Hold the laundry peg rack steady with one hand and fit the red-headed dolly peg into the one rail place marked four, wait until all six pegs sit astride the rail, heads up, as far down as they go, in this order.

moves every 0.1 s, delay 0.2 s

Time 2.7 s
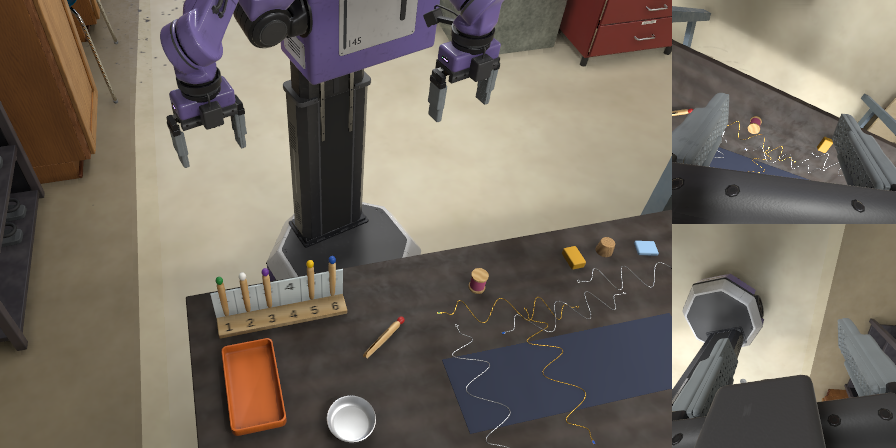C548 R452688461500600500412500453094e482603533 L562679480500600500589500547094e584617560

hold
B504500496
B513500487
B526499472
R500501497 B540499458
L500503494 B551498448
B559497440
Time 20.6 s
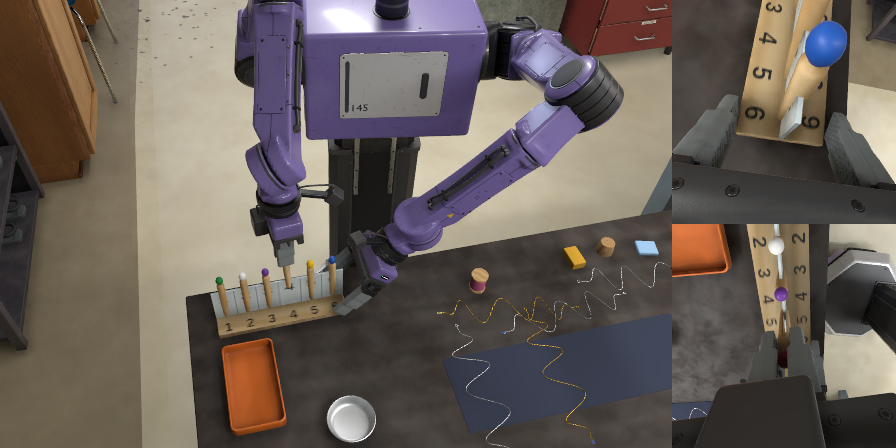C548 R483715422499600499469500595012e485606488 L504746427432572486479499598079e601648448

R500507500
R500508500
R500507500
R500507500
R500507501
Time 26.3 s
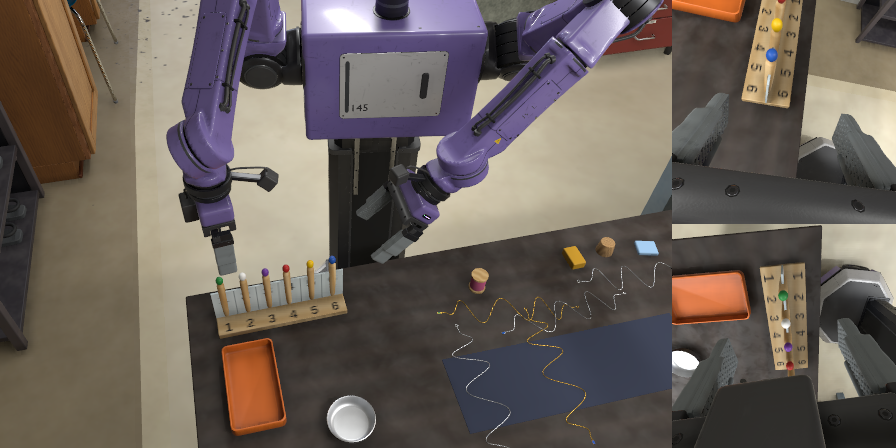C548 R459700417499600500469500595094e474604489 L520716435432572486479499598094e613620471

hold
hold
hold
hold
hold
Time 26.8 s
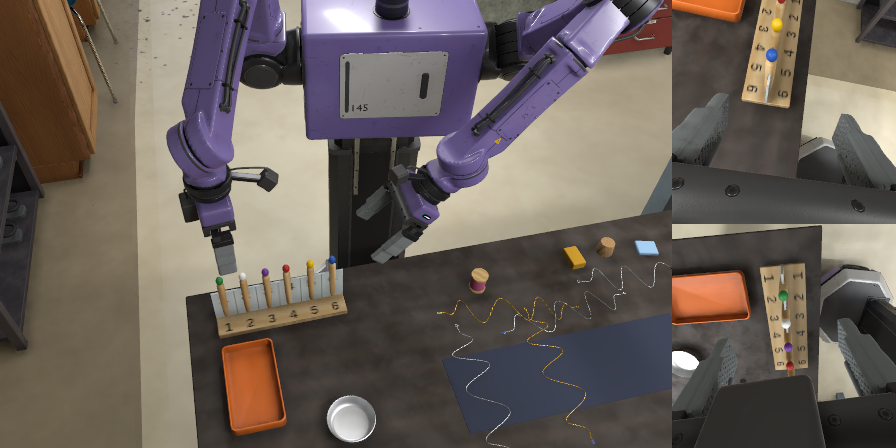C548 R459700417499600500469500595094e474604489 L520716435432572486479499598094e613620471

hold
hold
hold
hold
hold
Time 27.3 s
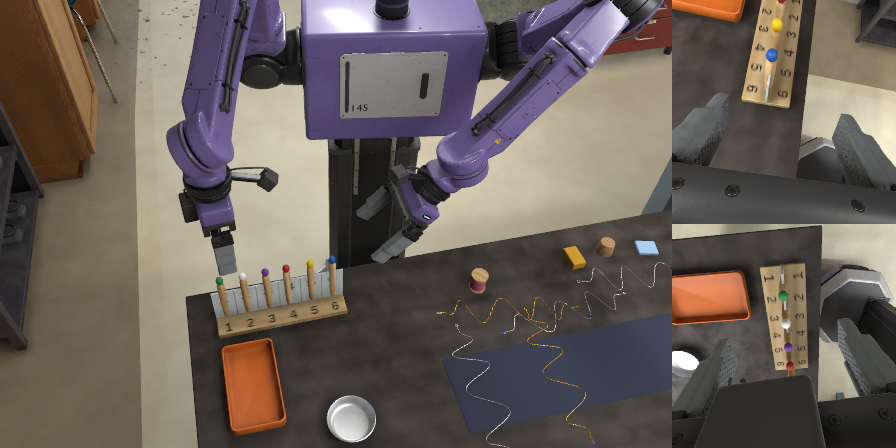C548 R459700417499600500469500595094e474604489 L520716435432572486479499598094e613620471

done
